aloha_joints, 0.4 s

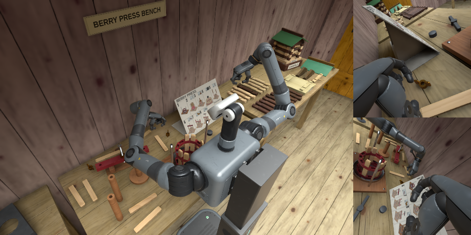R joints -21 82 78 110 130 -112 -20, 305 -441 403, 1 0 -100, 62 78 0, 16, tips 17 24 107, 26 69 109, 6 44 75, -13 41 67. L joints 68 24 -46 68 94 -82 -40, 598 -43 94, -18 3 -98, 5 100 2, 22, tips 17 -20 108, 26 -73 109, 6 -44 74, -13 -40 67. Torso joints 643. Base. Camera -247 521 1057, 57 -49 -66, -66 -75 -1
[1.178, 0.410, -0.807, 1.190, 1.647, -1.438, -0.703, 0.23, 0.017, -0.020, 0.108, 0.026, -0.073, 0.109, 0.006, -0.044, 0.074, -0.013, -0.040, 0.067, -0.364, 1.435, 1.359, 1.913, 2.267, -1.960, -0.354, 0.17, 0.017, 0.024, 0.107, 0.026, 0.069, 0.109, 0.006, 0.044, 0.075, -0.013, 0.041, 0.067, 0.643, 0.000, 0.000, 0.000]

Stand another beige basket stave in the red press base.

[1.158, 0.374, -0.818, 1.062, 1.633, -1.416, -0.680, 0.23, 0.017, -0.020, 0.108, 0.026, -0.073, 0.109, 0.006, -0.043, 0.074, -0.013, -0.040, 0.066, -0.364, 1.435, 1.360, 1.913, 2.268, -1.961, -0.353, 0.17, 0.017, 0.024, 0.107, 0.026, 0.068, 0.109, 0.006, 0.044, 0.075, -0.013, 0.041, 0.066, 0.643, 0.000, 0.000, 0.000]
